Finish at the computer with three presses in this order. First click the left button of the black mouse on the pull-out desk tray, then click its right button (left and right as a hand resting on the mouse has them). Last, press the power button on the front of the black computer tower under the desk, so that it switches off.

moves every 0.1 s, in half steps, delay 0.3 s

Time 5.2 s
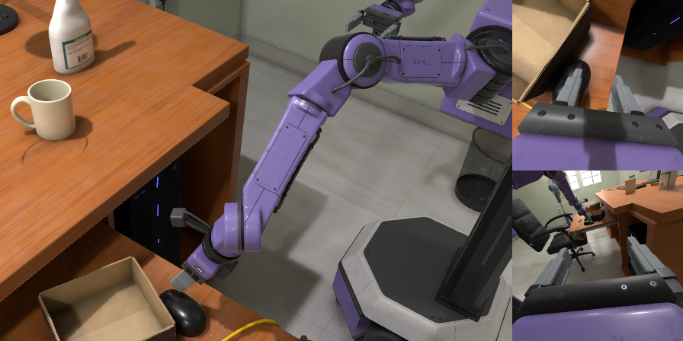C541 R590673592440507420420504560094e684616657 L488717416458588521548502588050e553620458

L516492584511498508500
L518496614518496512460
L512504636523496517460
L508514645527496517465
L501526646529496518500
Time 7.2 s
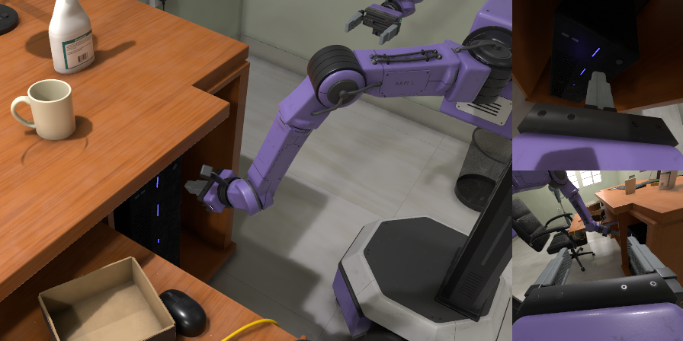C541 R590673592440507420420504560094e685616657 L481741504431547555546470583000e549636471

L479532573
L483522552
hold
L494506515
L497502505
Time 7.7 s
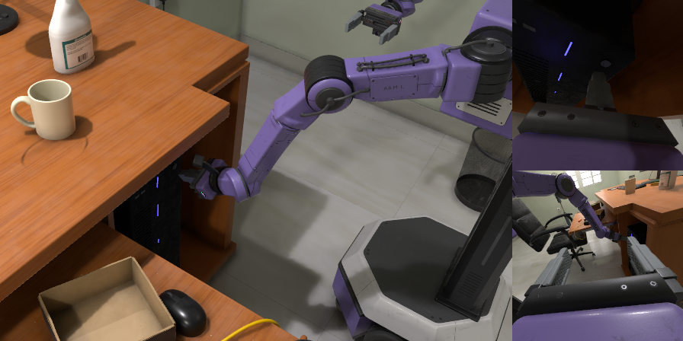C541 R590673593440507420420504560094e685616657 L476749522431547556547470583000e550648484

hold
hold
hold
L494498503
L486496508
L483496511
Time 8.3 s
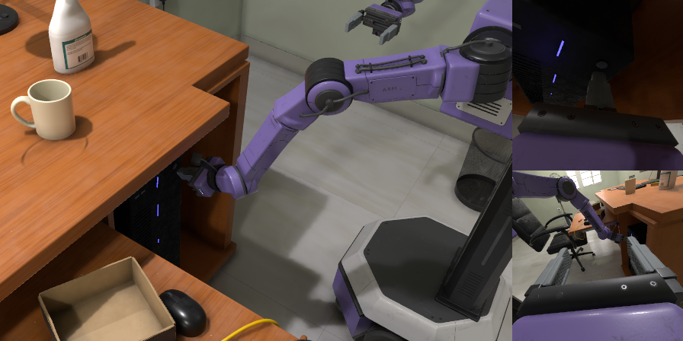C541 R590673593440507420420504560094e685616657 L475750524431547555546470583000e550650485

L483498511
L486500508
L487500507
hold
L496498503
